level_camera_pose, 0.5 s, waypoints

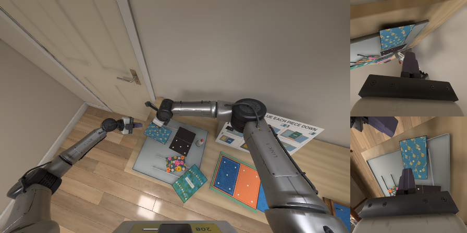R -106 649 246, -39 92 -8, 40 24 88, 0. L -226 700 255, 78 59 23, 15 -52 84, 0. Base. Head 0 66. Camera 803, 0 91 41, 100 0 0
R473662311461592492540524588000 L443675314578559523515448584000 B500500500 E500500

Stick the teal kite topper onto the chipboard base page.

R480669307474597495581524554000 L445678316557581516565444552000
